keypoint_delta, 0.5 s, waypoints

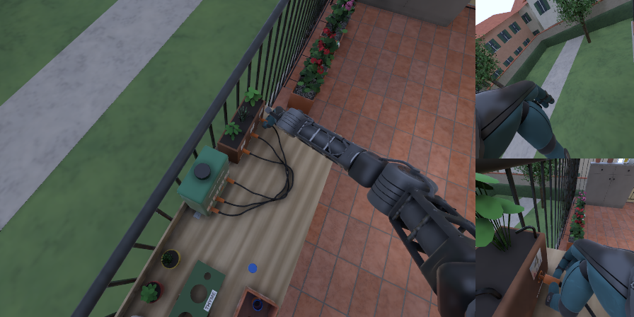R 114 811 525, -50 86 10, 46 17 87, 1, tips 18 34 107, 18 55 110, 7 45 63, -10 43 56. L -445 134 185, 0 100 0, 33 0 -95, 96, tips 15 12 123, 21 -106 124, 4 -106 125, -13 -107 122. Base. Head -19 66. Camera 850, 0 91 41, 100 0 0

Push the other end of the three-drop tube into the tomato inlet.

R485493499494494527493492517t503525482i507473476m500500500r500500500 L500499501499500500499500500 B500500500 E500500
